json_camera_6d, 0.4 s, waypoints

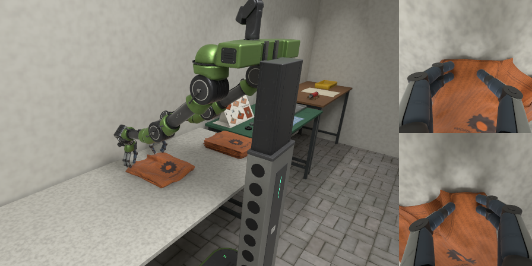R -278 119 1957, -3 93 36, 83 -18 53, 38, tips 0 -28 145, 12 27 147, -12 27 147. L -418 185 1777, -3 93 36, 35 -32 88, 42, tips 0 30 146, 12 -29 147, -12 -29 146. Base. Camera 1670, 3 -93 -36
{"right": {"position": [-0.278, 0.119, 1.957], "rotation": [-0.553, -0.318, 0.770, 0.832, -0.176, 0.526], "gripper": 0.038, "thumb": [0.000, -0.028, 0.145], "index": [0.012, 0.027, 0.147], "middle": [-0.012, 0.027, 0.147]}, "left": {"position": [-0.418, 0.185, 1.777], "rotation": [-0.936, -0.155, 0.315, 0.349, -0.324, 0.879], "gripper": 0.042, "thumb": [0.000, 0.030, 0.146], "index": [0.012, -0.029, 0.147], "middle": [-0.012, -0.029, 0.146]}, "base": [0.000, 0.000, 0.000]}

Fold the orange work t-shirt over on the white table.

{"right": {"position": [-0.279, 0.131, 1.962], "rotation": [-0.554, -0.318, 0.769, 0.832, -0.176, 0.526], "gripper": 0.038, "thumb": [0.000, -0.027, 0.145], "index": [0.012, 0.027, 0.146], "middle": [-0.012, 0.027, 0.147]}, "left": {"position": [-0.418, 0.199, 1.783], "rotation": [-0.936, -0.155, 0.315, 0.349, -0.324, 0.879], "gripper": 0.041, "thumb": [0.000, 0.031, 0.146], "index": [0.012, -0.029, 0.147], "middle": [-0.012, -0.029, 0.146]}, "base": [0.000, 0.000, 0.000]}
